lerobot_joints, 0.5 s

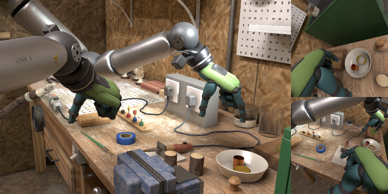R joints 60 40 -84 121 58 -44 52, 376 42 933, -33 39 -86, 76 65 0, 61, tips 15 -5 124, 15 98 126, 6 44 74, -10 40 66, -22 39 60. L joints 41 14 -28 82 14 -77 6, 677 166 907, 6 19 -98, -97 26 0, 60, tips 15 5 125, 15 -98 125, 7 -44 74, -10 -40 66, -22 -39 59. Camera 583 -591 1162, -13 95 -27, 99 14 1
{"right_j1.pos": 59.5, "right_j2.pos": 39.7, "right_j3.pos": -83.6, "right_j4.pos": 120.9, "right_j5.pos": 58.0, "right_j6.pos": -43.9, "right_j7.pos": 51.8, "right_grip.pos": 63, "right_thumb_x.pos": 14.8, "right_thumb_y.pos": -5.0, "right_thumb_z.pos": 124.4, "right_index_x.pos": 14.7, "right_index_y.pos": 98.0, "right_index_z.pos": 125.5, "right_middle_x.pos": 6.1, "right_middle_y.pos": 43.7, "right_middle_z.pos": 74.0, "right_ring_x.pos": -10.2, "right_ring_y.pos": 40.5, "right_ring_z.pos": 66.1, "right_little_x.pos": -21.6, "right_little_y.pos": 39.1, "right_little_z.pos": 59.6, "left_j1.pos": 40.6, "left_j2.pos": 14.2, "left_j3.pos": -28.3, "left_j4.pos": 81.7, "left_j5.pos": 14.0, "left_j6.pos": -76.8, "left_j7.pos": 6.5, "left_grip.pos": 63, "left_thumb_x.pos": 14.7, "left_thumb_y.pos": 4.7, "left_thumb_z.pos": 124.7, "left_index_x.pos": 15.1, "left_index_y.pos": -97.5, "left_index_z.pos": 125.3, "left_middle_x.pos": 6.7, "left_middle_y.pos": -43.8, "left_middle_z.pos": 73.9, "left_ring_x.pos": -9.8, "left_ring_y.pos": -40.0, "left_ring_z.pos": 66.1, "left_little_x.pos": -21.7, "left_little_y.pos": -39.5, "left_little_z.pos": 59.3}

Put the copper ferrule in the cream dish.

{"right_j1.pos": 59.5, "right_j2.pos": 39.6, "right_j3.pos": -83.6, "right_j4.pos": 120.9, "right_j5.pos": 57.9, "right_j6.pos": -43.9, "right_j7.pos": 51.9, "right_grip.pos": 63, "right_thumb_x.pos": 14.9, "right_thumb_y.pos": -5.0, "right_thumb_z.pos": 124.4, "right_index_x.pos": 14.7, "right_index_y.pos": 97.9, "right_index_z.pos": 125.6, "right_middle_x.pos": 6.1, "right_middle_y.pos": 43.8, "right_middle_z.pos": 73.8, "right_ring_x.pos": -10.3, "right_ring_y.pos": 40.6, "right_ring_z.pos": 65.4, "right_little_x.pos": -20.7, "right_little_y.pos": 39.5, "right_little_z.pos": 58.9, "left_j1.pos": 40.3, "left_j2.pos": 14.8, "left_j3.pos": -27.9, "left_j4.pos": 84.3, "left_j5.pos": 14.3, "left_j6.pos": -79.2, "left_j7.pos": 6.8, "left_grip.pos": 63, "left_thumb_x.pos": 14.8, "left_thumb_y.pos": 4.7, "left_thumb_z.pos": 124.7, "left_index_x.pos": 15.2, "left_index_y.pos": -98.0, "left_index_z.pos": 125.5, "left_middle_x.pos": 6.7, "left_middle_y.pos": -43.8, "left_middle_z.pos": 74.0, "left_ring_x.pos": -9.8, "left_ring_y.pos": -40.0, "left_ring_z.pos": 65.9, "left_little_x.pos": -21.6, "left_little_y.pos": -39.5, "left_little_z.pos": 59.4}
